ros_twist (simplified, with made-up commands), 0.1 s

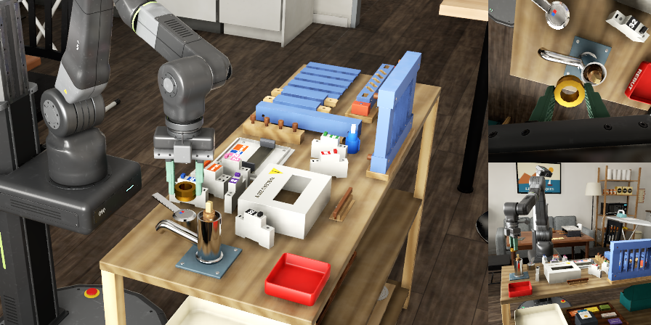R 504 -257 1018, 0 0 -100, 93 38 0, 41. Base. Camera 1131 -1415 1773, -35 81 -47, 91 41 2

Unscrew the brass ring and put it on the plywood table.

twist: {linear: {x: -0.128, y: -0.056, z: -0.153}, angular: {x: 0.02, y: 0.01, z: -0.60}}
gripper: {position: 0.031}
cmd_vel: {linear: {x: 0.000, y: 0.000}, angular: {z: 0.00}}
